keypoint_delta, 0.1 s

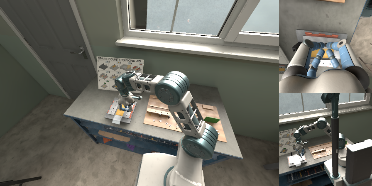R -90 642 428, 0 100 0, -81 0 -59, 16, tips 0 -17 157, 17 0 157, 0 17 158, -17 0 157. Base. Camera 728, 0 74 67, 100 0 0

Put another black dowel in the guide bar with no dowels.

R503484500497499497504499502t500501500i500500500m500500500r500500500 B500500500
